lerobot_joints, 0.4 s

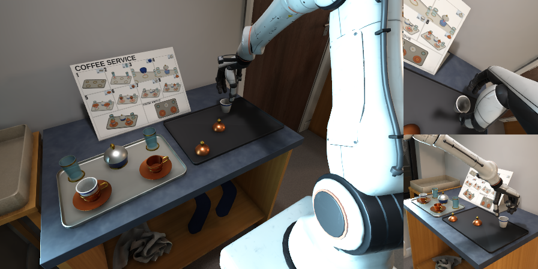R joints 22 27 96 13 25 -33, 718 -209 896, 0 0 -100, 98 -17 0, 69, tips 21 21 177, 34 111 178, 9 112 178, -14 57 94, -31 56 84. Torso joints 459. Base. Camera 20 311 1348, 69 -38 -62, -50 -87 -2
{"j1.pos": 21.5, "j2.pos": 26.8, "j3.pos": 96.1, "j4.pos": 12.8, "j5.pos": 24.7, "j6.pos": -33.3, "grip.pos": 50, "thumb_x.pos": 21.1, "thumb_y.pos": 21.5, "thumb_z.pos": 176.5, "index_x.pos": 34.2, "index_y.pos": 111.2, "index_z.pos": 178.4, "middle_x.pos": 9.1, "middle_y.pos": 111.6, "middle_z.pos": 177.9, "ring_x.pos": -14.0, "ring_y.pos": 57.4, "ring_z.pos": 93.7, "little_x.pos": -30.7, "little_y.pos": 55.6, "little_z.pos": 84.2, "t1.pos": 459.3, "forward.pos": 0.0, "left.pos": 0.0, "turn_left.pos": 0.0}

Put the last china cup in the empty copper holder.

{"j1.pos": 21.5, "j2.pos": 28.2, "j3.pos": 96.9, "j4.pos": 15.2, "j5.pos": 22.3, "j6.pos": -34.6, "grip.pos": 51, "thumb_x.pos": 21.2, "thumb_y.pos": 21.2, "thumb_z.pos": 176.5, "index_x.pos": 34.1, "index_y.pos": 111.4, "index_z.pos": 178.4, "middle_x.pos": 9.1, "middle_y.pos": 111.2, "middle_z.pos": 177.8, "ring_x.pos": -14.0, "ring_y.pos": 57.4, "ring_z.pos": 93.9, "little_x.pos": -30.0, "little_y.pos": 55.8, "little_z.pos": 83.7, "t1.pos": 459.3, "forward.pos": -0.2, "left.pos": 0.2, "turn_left.pos": 0.0}
